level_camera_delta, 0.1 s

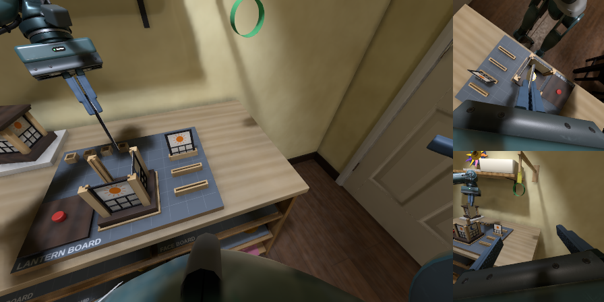R 322 131 199, -57 7 82, 77 -33 56, 110. L -280 192 329, 30 89 -35, -74 -1 -67, 3. Base. Camera 477, 0 69 72, 100 0 0

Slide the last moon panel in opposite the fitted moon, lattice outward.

L480491463500520500497 B500500500
